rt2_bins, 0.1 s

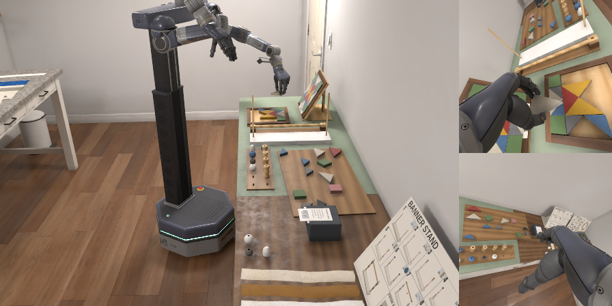R 544 -402 538, 3 0 -100, 100 -9 3, 96, tips 15 -12 123, 21 106 124, 4 106 125, -13 107 122, -28 104 102. L 471 297 152, 0 0 -100, -80 60 0, 38, tips 15 -20 124, 24 -73 125, 6 -73 125, -10 -42 56, -22 -41 51. Base. Camera 1521 -1910 1009, -48 75 -46, 85 52 -4

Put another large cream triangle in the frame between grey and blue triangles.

0 128 128 128 128 128 128 0 128 128 128 128 128 128 128 128 128 128 128 128 128 128 128 128 128 128 128 128 128 193 128 128 128 128 128 128 128 128 128 128 128 128 128 128 128 123 136 128
